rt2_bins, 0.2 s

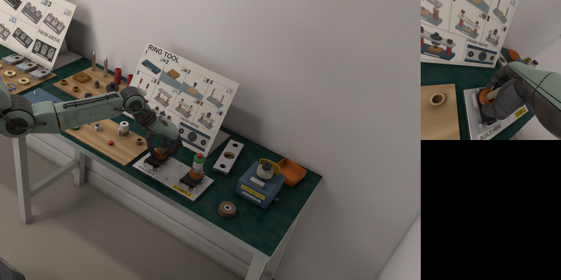R 765 -36 834, 0 0 -100, 98 -19 0, 40, tips 19 26 148, 31 85 150, 8 85 149, -13 52 67. Camera 172 -1151 1863, 46 65 -60, 87 -45 18

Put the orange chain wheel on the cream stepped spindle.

0 128 128 128 128 128 128 158 127 120 129 129 133 128 128 133 129 128 128 128
